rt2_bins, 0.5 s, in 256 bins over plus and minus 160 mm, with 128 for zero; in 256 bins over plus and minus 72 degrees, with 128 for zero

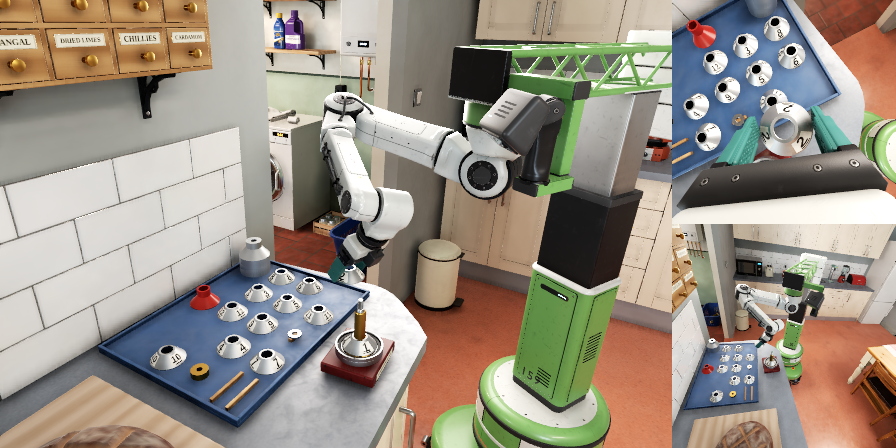R 613 -128 158, 11 -53 -84, -98 -20 0, 73. Base. Camera 1120 692 689, -46 -79 -40, -87 50 1

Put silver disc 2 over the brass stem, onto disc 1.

0 153 193 154 128 128 163 72 128 128 128
